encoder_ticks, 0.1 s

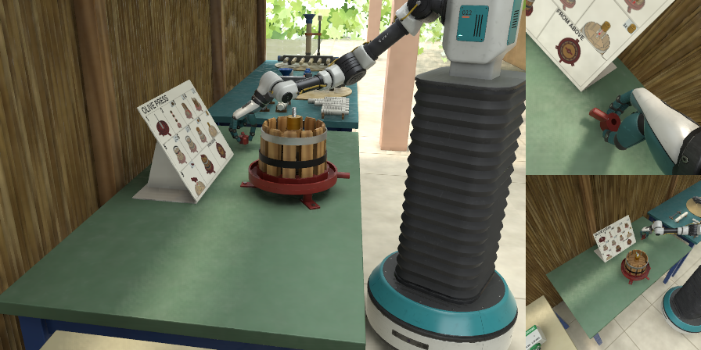R joints 13 45 65 22 -51 37, 438 -651 40, 0 0 -100, 69 -72 0, 27, tips 15 24 124, 24 65 125, 7 67 125, -10 42 56, -22 42 51. Torso joints 368. Base. Camera 1734 495 560, -72 -59 -36, -63 78 0
2190,2558,2783,2299,1465,2474,27,15,24,124,24,65,125,7,67,125,-10,42,56,-22,42,51,368,0,0,2048

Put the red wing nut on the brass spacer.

2176,2601,2869,2343,1394,2482,12,18,45,118,22,54,122,6,57,121,-11,43,56,-21,42,51,368,0,0,2048
